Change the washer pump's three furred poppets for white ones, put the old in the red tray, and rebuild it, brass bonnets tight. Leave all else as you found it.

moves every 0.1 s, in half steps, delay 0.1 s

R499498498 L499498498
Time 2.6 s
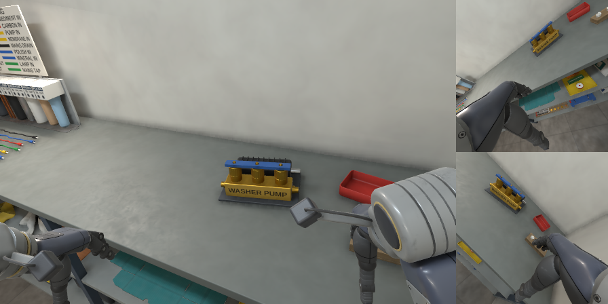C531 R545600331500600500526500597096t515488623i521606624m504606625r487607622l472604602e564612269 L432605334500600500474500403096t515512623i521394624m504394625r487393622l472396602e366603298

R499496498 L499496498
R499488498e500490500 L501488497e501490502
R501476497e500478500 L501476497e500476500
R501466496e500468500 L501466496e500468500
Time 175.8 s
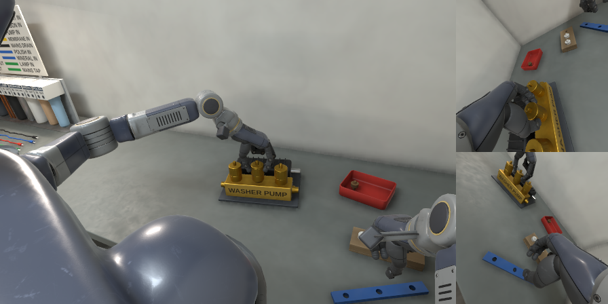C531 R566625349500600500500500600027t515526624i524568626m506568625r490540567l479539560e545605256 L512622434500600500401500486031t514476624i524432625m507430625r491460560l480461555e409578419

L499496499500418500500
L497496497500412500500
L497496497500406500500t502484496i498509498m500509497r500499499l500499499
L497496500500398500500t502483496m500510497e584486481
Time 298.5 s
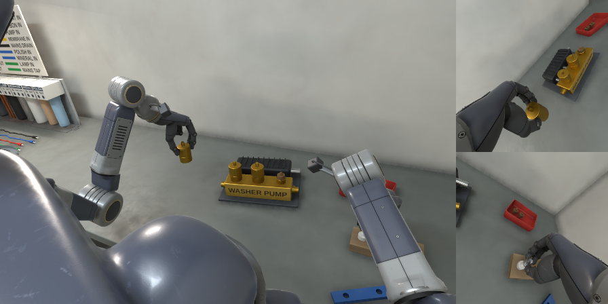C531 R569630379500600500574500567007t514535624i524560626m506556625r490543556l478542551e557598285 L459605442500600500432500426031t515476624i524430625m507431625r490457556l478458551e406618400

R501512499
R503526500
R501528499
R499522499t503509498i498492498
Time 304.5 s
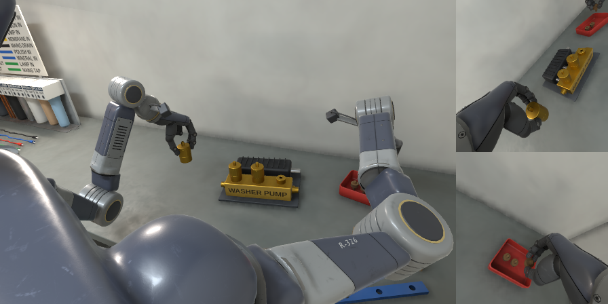C531 R590623421499600500566501575015t515532624i523562626m506562625r490543556l478542551e553582326 L459605442500600500432500426031t515476624i524430625m506431625r490457556l478458551e406618400

R508514497501502499500
R499504499
Lt500485497i498509498m500506498
hold
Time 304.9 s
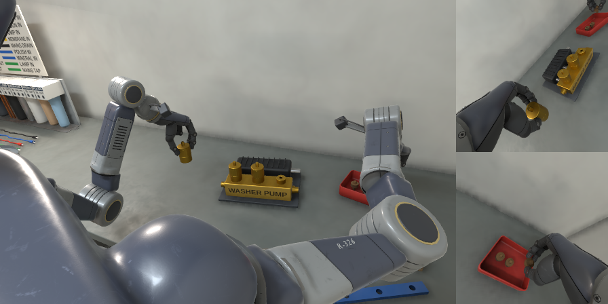C531 R594627421500600500568500574015t515532624i523562626m506562625r490543556l478542551e552583326 L459605442500600500432500426031t515476624i524430625m506431625r490457556l478458551e406618400

hold
R500516497e497500503
R500534497t500510497 Lt501486497
R501544496 Lt501487497i499508499m500505499
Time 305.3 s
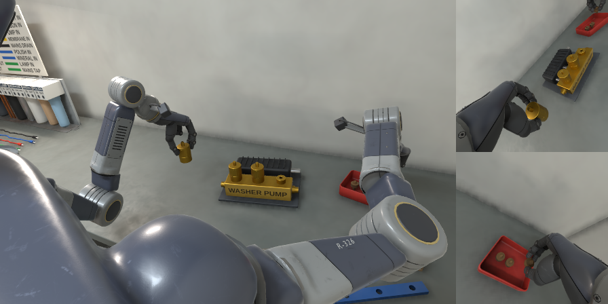C531 R594629421500600500568500574015t515532624i523562626m506562625r490543556l478542551e552584326 L459605442500600500432500426031t514476624i524430625m506431625r490457556l478458551e406618400

R501544496
R498540496 Lt501488497i499507498
R498530496t500507498i500496498m500496498 Lt501490498m500505499
R497516497t500502500i500499500m500499500 Lt501491498i499506498m500504499
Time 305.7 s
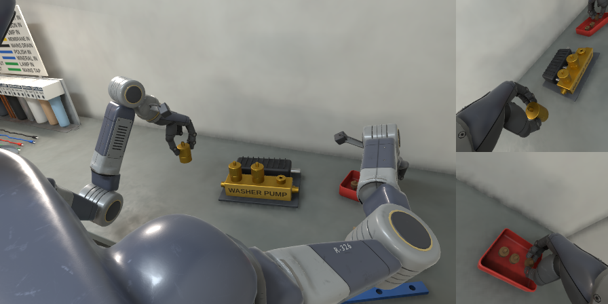C531 R595639421500600500568500574015t515532624i523562626m506562625r490543556l478542551e551588326 L459605442500600500432500426031t514476624i524430626m506431626r490457556l478458551e406618400

Rt500499500i500501500m500501500
Rt500498500i500502500m500502500 Lt501490498
Ri500503500m500502500 Lt501488497m500505498
Rt500499500m500502500 Lt501487497i499507499
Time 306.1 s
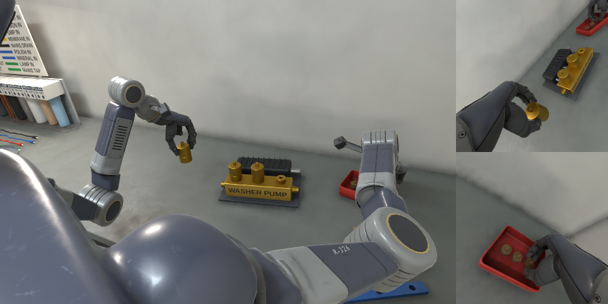C531 R595641421500600500568500574018t514530624i524564625m506564625r490543556l478542551e550589326 L459605442500600500432500426031t515477624i523430625m506431626r490457556l478458551e406618400

Rr500499502l500499501
Rt501499500r500497503l500499504 Lt501486497i499508498m500506498
Rr500498506l501498504
R500494497r500500505l501499505 Lt501487497
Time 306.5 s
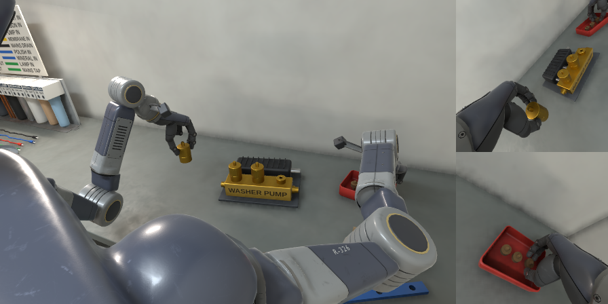C531 R595641421500600500568500574021t515529624i524566626m506565625r490542558l478541552e550589326 L459605442500600500432500426031t515476624i523430626m506431626r490457556l478458551e406618400

R498476496t500499500r500500503l500500502 Lm500505498
R496454496r500500502l500500502
R493436490r500500502l500500502 Lt502486497m500506498
R487432476500502500500t500496500i500503500m500504500r500500502e521476481 Lt502485496i499508498
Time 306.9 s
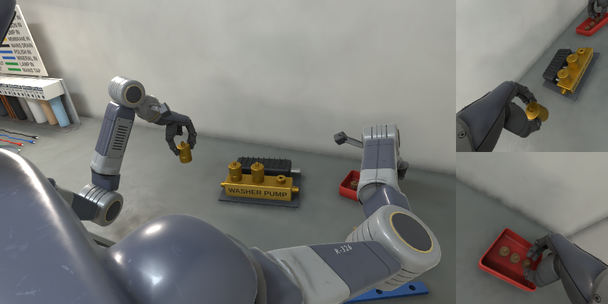C531 R595636421500600500568500574023t515528624i524566626m506565625r490541563l478540557e551587326 L459605442500600500432500426031t515476624i523430625m506431626r490457556l478458551e406618400

R472452454500504500500r500500502l500500502e527494451 Li499509498
R458480432500504500500e528516430
R452496420499504501500i500501500r500499501l501500501e521528423 Lt501485496m500507498
R449500418499504501500e515526426
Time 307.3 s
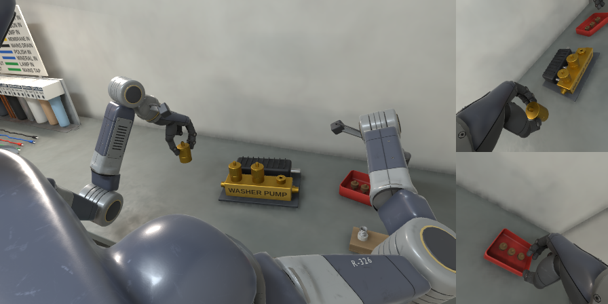C531 R588626409501600500570499572030t515524624i524569626m506569625r490541565l478539559e558588310 L459605442500600500432500426031t515476624i523430625m506431626r490457556l478458551e406618400

R449500418499504501500
R449500420499504501500
R449500420499504501500
R452504423499504501500e496522438
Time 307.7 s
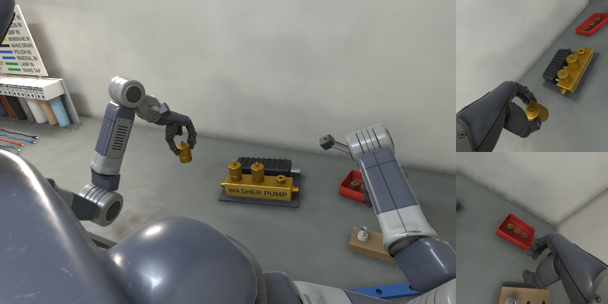C531 R578626394501600500572499570030t515524624i524569626m506569625r490540566l479540560e559593298 L459605442500600500432500426031t515476624i523430625m506431626r490457556l478458551e406618400

R462512441499504501500
R474518461
R487514482
R496508493
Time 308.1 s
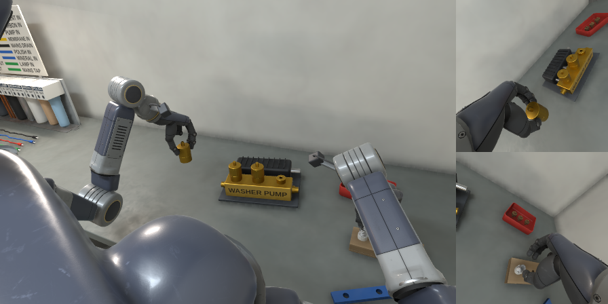C531 R570628381500600500574500568030t515524624i524569626m506569625r490540566l479540560e557598287 L459604442500600500432500426031t515476624i523430625m506431626r490457556l478458551e406617400

R499502499500502500500
hold
hold
hold
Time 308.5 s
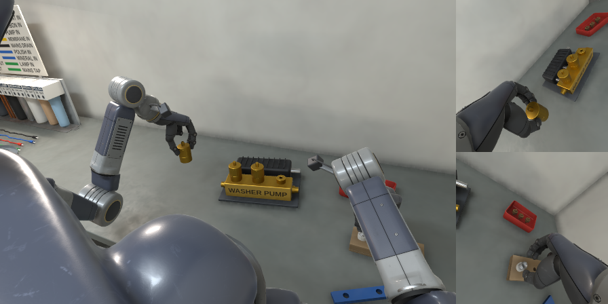C531 R569629380500600500574500567030t515524624i524569626m506569625r490540566l479540560e557599286 L459605442500600500432500426031t515476624i523430625m506431626r490457556l478458551e406617400

R499522499
R499546499t500504500i500495500m500496500
R499548499t500505500i500494500m500495500
R499538499i500494500m500495500e494512494
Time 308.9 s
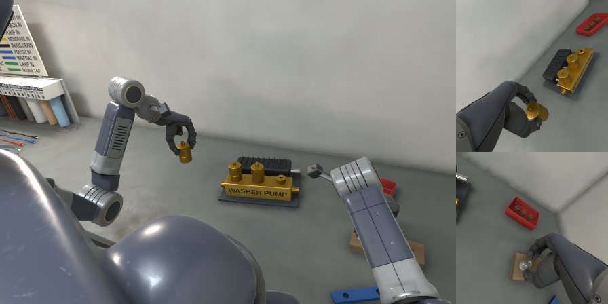C531 R569635380500600500574500567025t515526624i524566626m506567625r490540566l479540560e556601285 L459605442500600500432500426031t515476624i523430625m506431626r490457556l478458551e406617400

R499520499t500504500i500494500m500495500e499504499
Rt500504500i500494500m500495500
Ri500494500m500495500
Rt500501500i500497499m500499500
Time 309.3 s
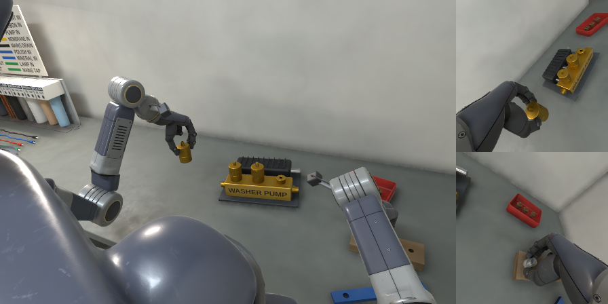C531 R569639380500600500574499567017t515529625i524561626m506562626r490540566l479540560e555603285 L459605442500600500432500426031t515476624i523430625m506431626r490457556l478458551e406618400

Rt501506498i499496498m500498498r500500499l500500499
Rt501511497i499495498m500497498r500500497l500500497
R497498497t502513496i499494498m499495498
R499480499r500500497l501500497
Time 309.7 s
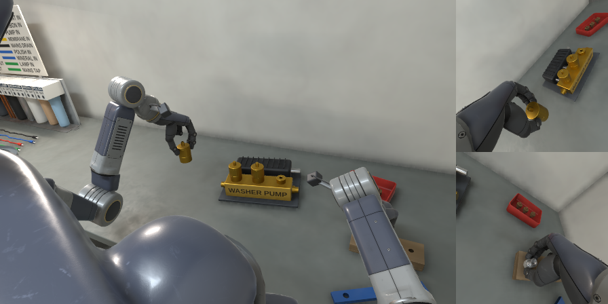C531 R569639380500600500574500567015t515530624i524560626m507561625r490540564l479540558e555603285 L459605442500600500432500426031t515476624i523430625m506431626r490457556l478458551e406618400

R499458499i498493498r500500497
R497446500t501511497m500495498r500500497l501501498
R493442504500498500500r500500497l500500498
R481442517500494500500e516464529
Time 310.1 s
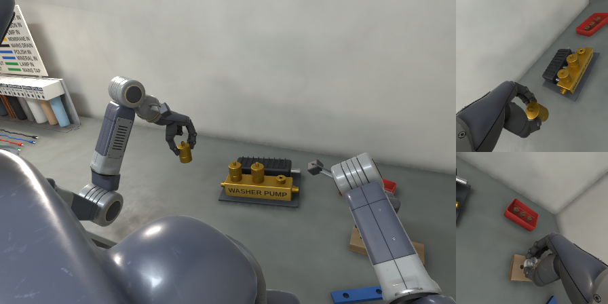C531 R569630381500600500574500567014t515531624i524560626m506561625r490540560l479540555e556600286 L459605442500600500432500426031t515476624i523430625m506431626r490457556l478458551e406618400

R468446533500490500500r500501497l500500498e515462542
R454456550500490500500e510470556
R445466561500490500500e503474569
R442470566500488500500r499501499l500501499e497474575
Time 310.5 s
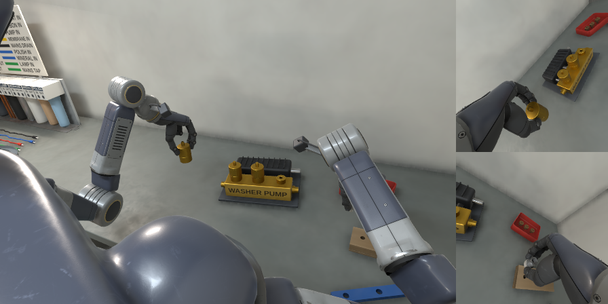C531 R562620390500600500569500572014t515531624i524560626m506561625r491541557l479540552e559593295 L459605442500600500432500426031t515476624i523430625m506431626r490457556l478458551e406618400

R442470566500488500500e492474575
R441470565500488500500e487474574
R441470565500488500500r500502499l500501499e483474572
R441474565503490500500e477476573
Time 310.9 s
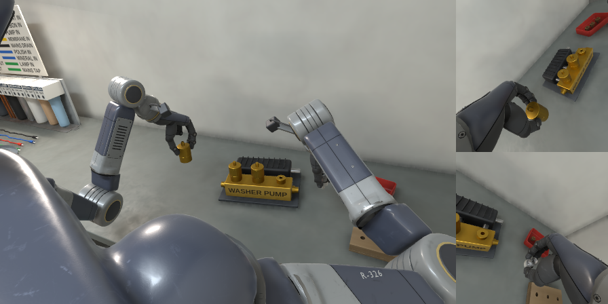C531 R547613407500600499561501579014t515531624i524560626m506561625r490542556l478541551e557585315 L459605442500600500432500426031t515476624i523430625m506431626r490457556l478458551e406618400

R441476568503490500500e473478568
R441482568500488500500e466478570
R442492566500490500500e462484566
R447512558501494499500e462494557
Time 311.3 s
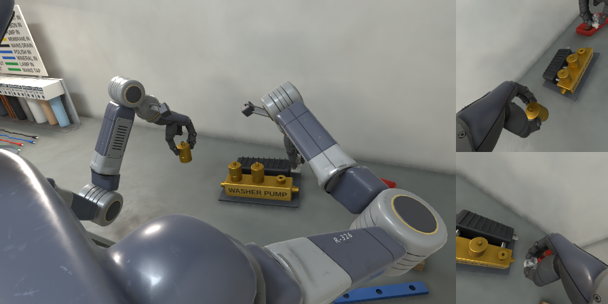C531 R536609421500600499555501583014t515531624i524560626m506561625r490543556l478542551e552581327 L459604442500600500432500426031t515476624i523430625m506431626r490457556l478458551e406617400

R457530545e465508542
R475542526e478518520
R492546506501500501500e492522503
R500530497t500510498
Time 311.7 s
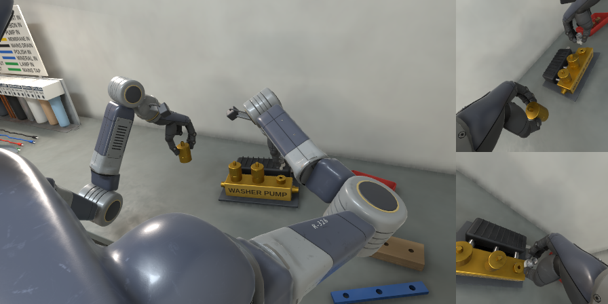C531 R528617430501600499554500584014t515531624i524560626m506561625r490543556l478542551e545582336 L459605442500600500432500426031t515476624i523430625m506431626r490457556l478458551e406617400

R501510496
Lt500486497
hold
hold
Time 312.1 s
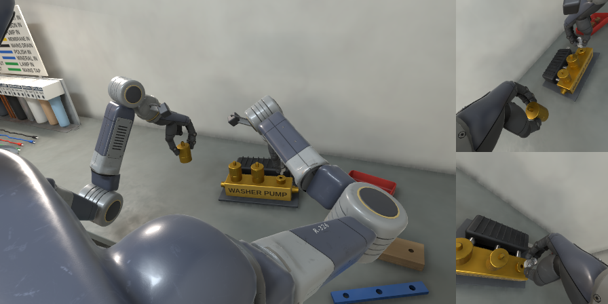C531 R528619430500600500554500584014t514530624i524559626m506561625r490543556l478542551e545584336 L459605442500600500432500426031t515476624i523430625m506431626r490457556l478458551e406618400

hold
hold
R501500496
Lt502486497i500508498m500506498
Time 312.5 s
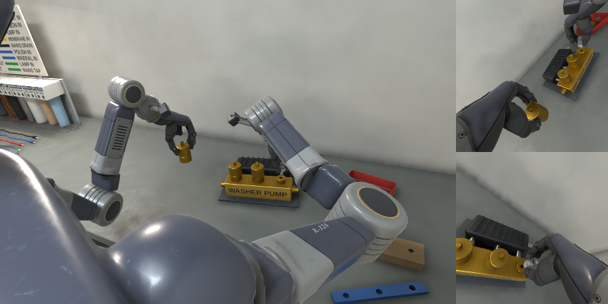C531 R528619430500600500554500584014t514530624i524559626m506561625r490543556l478542551e545584336 L459605442500600500432500426031t514477624i523431625m506431626r490457556l478458551e406618400

R501498496
hold
hold
Rt501512497
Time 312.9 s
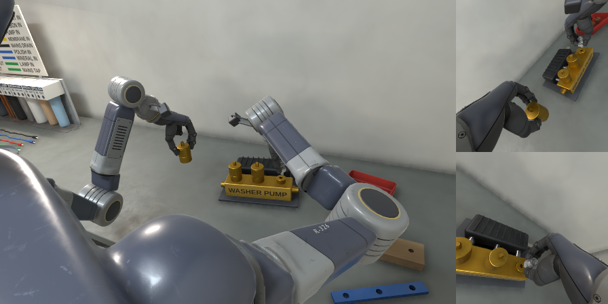C531 R529620429500600500554500584014t514530624i524559626m506561625r490543556l478542551e545584335 L459605442500600500432500426031t515477624i525431625m506431626r490457556l478458551e406618400

hold
hold
hold
hold
